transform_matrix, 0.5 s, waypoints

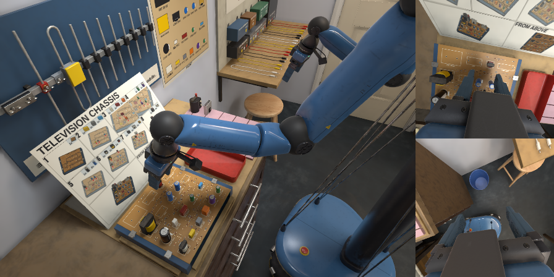R 456 -159 117, 30 0 -96, 0 -100 0, 94. L 481 600 125, 28 6 -96, 21 -98 0, 47. Base. Camera 64 842 707, 49 -53 -69, -76 -64 -4
right matrix: 0.955 0.004 0.295 0.456 0.004 -1.000 0.001 -0.159 0.295 0.000 -0.955 0.117; gripper: 0.094
left matrix: 0.937 0.206 0.283 0.481 0.197 -0.978 0.061 0.600 0.290 -0.002 -0.957 0.125; gripper: 0.047
base: 0.000 0.000 0.000

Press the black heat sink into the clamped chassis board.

left matrix: 0.944 0.203 0.262 0.568 0.196 -0.979 0.053 0.435 0.267 0.001 -0.964 0.125
